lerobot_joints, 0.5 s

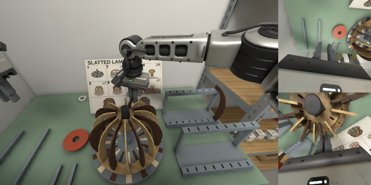R joints 102 2 -103 71 -74 82 -99, 475 42 192, 0 1 -100, 25 97 1, 4. L joints 133 78 -119 102 -79 102 22, 379 420 272, 0 0 -100, -2 -100 0, 18. Torso joints 421. Base. Head 2 38. Camera 126 3 506, 78 3 -62, 4 -100 0
{"right_j1.pos": 102.0, "right_j2.pos": 2.4, "right_j3.pos": -102.6, "right_j4.pos": 71.0, "right_j5.pos": -74.3, "right_j6.pos": 82.1, "right_j7.pos": -99.0, "right_grip.pos": 3, "left_j1.pos": 133.2, "left_j2.pos": 78.5, "left_j3.pos": -119.1, "left_j4.pos": 102.1, "left_j5.pos": -79.3, "left_j6.pos": 101.6, "left_j7.pos": 21.5, "left_grip.pos": 17, "t1.pos": 420.7, "forward.pos": 0.0, "left.pos": 0.0, "turn_left.pos": 0.0, "pan.pos": 2.4, "tilt.pos": 38.3}

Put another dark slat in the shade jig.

{"right_j1.pos": 100.9, "right_j2.pos": 2.4, "right_j3.pos": -103.3, "right_j4.pos": 71.3, "right_j5.pos": -75.2, "right_j6.pos": 80.9, "right_j7.pos": -98.7, "right_grip.pos": 0, "left_j1.pos": 133.2, "left_j2.pos": 78.5, "left_j3.pos": -119.1, "left_j4.pos": 102.2, "left_j5.pos": -79.3, "left_j6.pos": 101.6, "left_j7.pos": 21.5, "left_grip.pos": 17, "t1.pos": 420.7, "forward.pos": 0.0, "left.pos": 0.0, "turn_left.pos": 0.0, "pan.pos": 2.4, "tilt.pos": 38.3}
